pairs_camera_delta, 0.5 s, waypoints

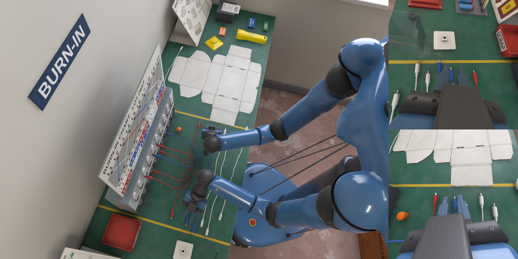R 86 -11 1364, 4 -34 94, 100 8 -2, 22. L -29 397 1168, -33 87 36, -90 -41 17, 22. Base. Camera 2066, 2 -43 -90

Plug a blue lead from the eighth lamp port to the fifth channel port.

R: position x=-4 y=+18 z=+38 rotation rx=-0.4 ry=-0.3 rz=+0.2 | L: position x=-4 y=+17 z=+38 rotation rx=+0.0 ry=+0.1 rz=-1.0 | base forward=+0 left=+0 turn_left=+0.0
